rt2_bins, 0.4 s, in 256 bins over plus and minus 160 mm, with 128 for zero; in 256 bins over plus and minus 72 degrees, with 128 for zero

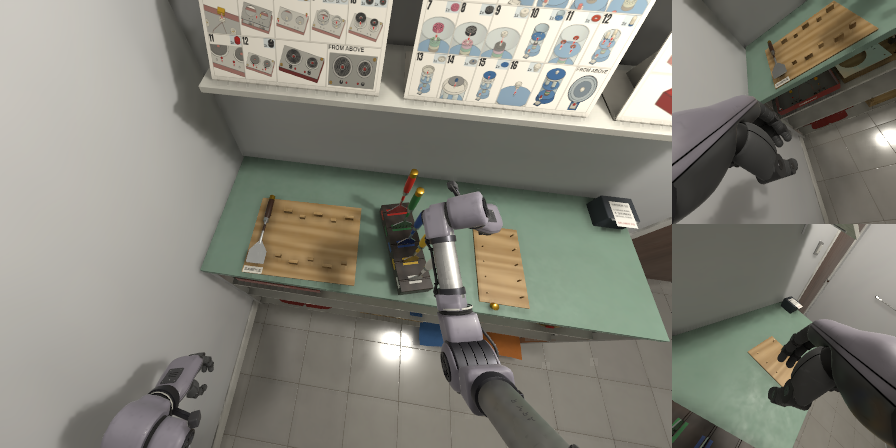R 515 -431 313, 16 -3 -99, 7 -100 4, 39, tips 15 20 125, 23 74 125, 5 74 125, -11 40 66, -27 38 59. L 195 337 214, -21 -1 -98, -98 4 21, 26, tips 15 -26 124, 22 -68 126, 5 -68 126, -11 -40 66, -27 -38 59. Base. Camera 222 -7 993, 44 -5 -90, -11 -99 0

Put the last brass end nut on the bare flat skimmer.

0 72 86 82 128 120 117 150 128 128 128 128 128 128 128 128 128 128 128 128 128 128 128 128 128 128 128 128 128 184 128 128 128 128 128 128 128 128 128 128 128 128 128 128 128 128 128 128
